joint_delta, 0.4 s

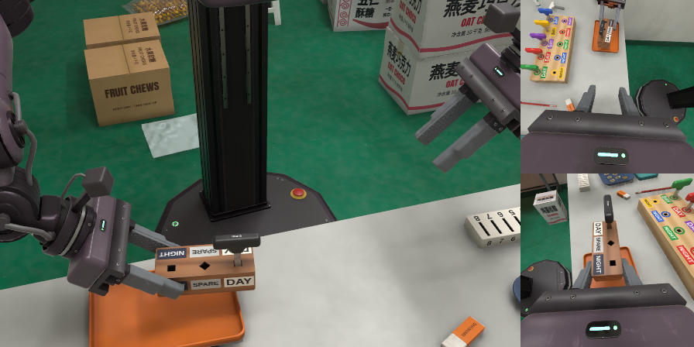R joints 76 50 -78 50 -71 43 18, 620 -297 75, 19 77 -61, 97 -25 0, 50. L joints 112 15 -131 54 -21 67 72, 656 26 208, -10 -66 -74, -99 15 0, 43. Torso joints 653. Camera 1106 -354 633, -72 26 -64, 34 94 0

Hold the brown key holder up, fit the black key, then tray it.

R544449320344525654430483 L500501500501500500500500
